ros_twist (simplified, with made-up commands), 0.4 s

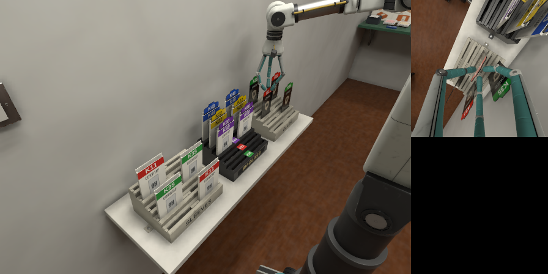R 495 -486 219, -5 0 -100, 100 0 -5, 20, tips 0 -16 200, 14 8 199, -14 8 199. Base. Camera 65 448 698, 51 -61 -60, -76 -65 0

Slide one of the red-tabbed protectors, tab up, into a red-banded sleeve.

twist: {linear: {x: -0.010, y: 0.001, z: -0.006}, angular: {x: -0.01, y: -0.04, z: 0.00}}
gripper: {position: 0.005}
thumb: {thumb_x: 0.000, thumb_y: 0.017, thumb_z: 0.000}
index: {index_x: -0.013, index_y: -0.007, index_z: 0.000}
middle: {middle_x: 0.013, middle_y: -0.007, middle_z: 0.000}
cmd_vel: {linear: {x: 0.000, y: 0.000}, angular: {z: 0.000}}
